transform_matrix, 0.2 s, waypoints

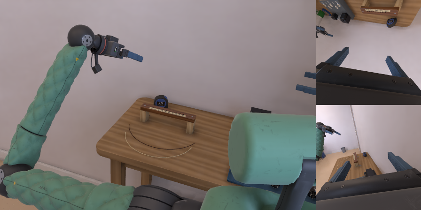R 844 -73 312, 27 96 -7, 96 -26 12, 110. L 635 560 356, 73 -51 -45, 47 86 -21, 110. Camera -387 105 780, 83 27 -49, 34 -94 7
right matrix: -0.093 0.958 0.270 0.844 0.101 -0.261 0.960 -0.073 0.991 0.116 -0.072 0.312; gripper: 0.110
left matrix: -0.496 0.468 0.732 0.635 0.056 0.858 -0.511 0.560 -0.867 -0.212 -0.452 0.356; gripper: 0.110

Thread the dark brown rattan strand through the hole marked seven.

right matrix: -0.094 0.958 0.270 0.843 0.100 -0.261 0.960 -0.073 0.991 0.118 -0.071 0.312
left matrix: -0.568 0.509 0.646 0.636 0.188 0.845 -0.501 0.519 -0.801 -0.163 -0.576 0.323; gripper: 0.100
